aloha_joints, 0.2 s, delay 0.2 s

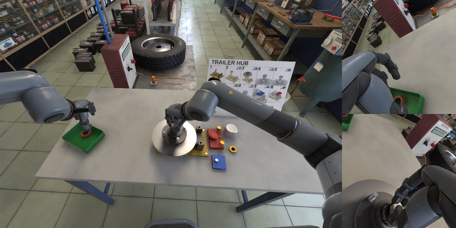R joints 41 51 -43 115 -130 68 -152, 488 -29 995, 1 1 -100, 83 56 1, 15, tips 17 31 123, 25 60 124, 6 64 124, -14 43 57. L joints 110 101 -122 124 -119 50 -109, 490 303 1037, 1 0 -100, -97 -26 -1, 29, tips 18 -16 108, 27 -78 109, 6 -44 75, -13 -40 66. Torso joints 727. Head -2 49. Camera 128 -3 1479, 66 -2 -75, -4 -100 0
[1.923, 1.770, -2.122, 2.164, -2.078, 0.866, -1.901, 0.30, 0.018, -0.016, 0.108, 0.027, -0.078, 0.109, 0.006, -0.044, 0.075, -0.013, -0.040, 0.066, 0.711, 0.889, -0.750, 2.009, -2.272, 1.181, -2.661, 0.16, 0.017, 0.031, 0.123, 0.025, 0.060, 0.124, 0.006, 0.064, 0.124, -0.014, 0.043, 0.057, 0.727, -0.037, 0.851]

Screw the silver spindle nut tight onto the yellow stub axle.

[1.919, 1.755, -2.122, 2.157, -2.079, 0.865, -1.893, 0.30, 0.018, -0.015, 0.108, 0.027, -0.078, 0.109, 0.006, -0.044, 0.075, -0.013, -0.040, 0.066, 0.783, 0.722, -0.804, 2.028, -2.632, 1.631, -1.964, 0.00, 0.019, 0.054, 0.114, 0.024, 0.052, 0.122, 0.006, 0.049, 0.118, -0.013, 0.043, 0.057, 0.728, -0.037, 0.850]
